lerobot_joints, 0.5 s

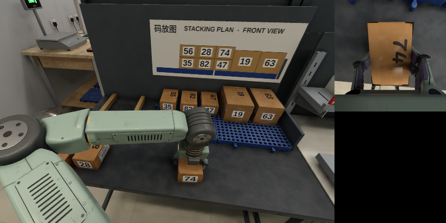R joints -56 103 82 140 91 83 -82, 584 -90 857, 26 -2 -96, -7 -100 0, 82. Torso joints 611. Base. Head -1 38. Camera 242 -2 1354, 79 -2 -61, -2 -100 0
{"j1.pos": -55.9, "j2.pos": 102.7, "j3.pos": 81.6, "j4.pos": 140.0, "j5.pos": 90.6, "j6.pos": 83.0, "j7.pos": -81.9, "grip.pos": 68, "t1.pos": 611.1, "forward.pos": 0.0, "left.pos": 0.0, "turn_left.pos": 0.0, "pan.pos": -1.4, "tilt.pos": 37.8}

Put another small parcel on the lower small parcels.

{"j1.pos": -53.9, "j2.pos": 106.9, "j3.pos": 73.2, "j4.pos": 132.6, "j5.pos": 81.2, "j6.pos": 87.2, "j7.pos": -77.1, "grip.pos": 66, "t1.pos": 611.1, "forward.pos": 0.0, "left.pos": -0.3, "turn_left.pos": 0.0, "pan.pos": -1.6, "tilt.pos": 37.8}
